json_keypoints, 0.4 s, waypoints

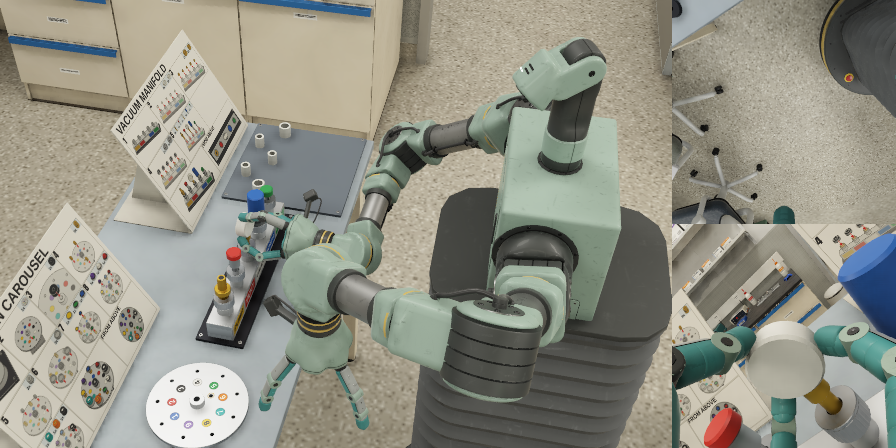R 587 -121 998, 99 -12 2, -2 -31 -95, 43, tips 0 -29 147, 26 15 146, -27 15 146. L 326 360 1162, 0 0 -100, 0 -100 0, 142, tips 0 82 147, 71 -41 147, -71 -41 147. Base. Camera 153 1093 2190, 15 -72 -68, -98 -21 1
{"right": {"points": [468.4, -106.4, 995.7, 588.1, -111.1, 1027.9, 586.8, -130.6, 967.6], "thumb": [0.0, -28.6, 146.6], "index": [25.8, 15.1, 146.1], "middle": [-26.5, 15.1, 146.2]}, "left": {"points": [326.2, 360.1, 1281.9, 326.4, 278.7, 1162.1, 326.0, 440.8, 1161.6], "thumb": [0.0, 82.0, 146.6], "index": [71.1, -41.1, 146.5], "middle": [-71.1, -41.0, 146.5]}, "base": [0.0, 0.0, 0.000]}

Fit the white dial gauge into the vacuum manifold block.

{"right": {"points": [467.5, -106.1, 986.0, 587.1, -113.1, 1010.9, 586.0, -128.1, 964.8], "thumb": [-1.0, -10.9, 139.8], "index": [7.7, 3.3, 138.1], "middle": [-4.6, 1.0, 135.2]}, "left": {"points": [326.2, 360.3, 1281.8, 326.4, 278.9, 1162.0, 326.0, 441.0, 1161.6]}, "base": [-0.1, 0.1, 0.000]}
